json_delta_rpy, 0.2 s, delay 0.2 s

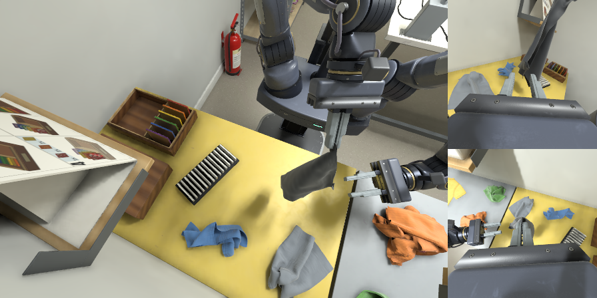R 481 32 415, 58 27 -77, 42 -91 0, 2. L 471 158 231, 53 -84 -13, -81 -55 21, 32. Base. Camera 740 -70 801, -36 -21 -91, -43 90 -4

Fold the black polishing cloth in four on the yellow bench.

{"right": {"grip": 0.00}, "left": {"position": {"x": -2.5, "y": -4.4, "z": 3.6}, "rotation": {"roll": -1.1, "pitch": 3.6, "yaw": 3.7}, "grip": 0.24}}
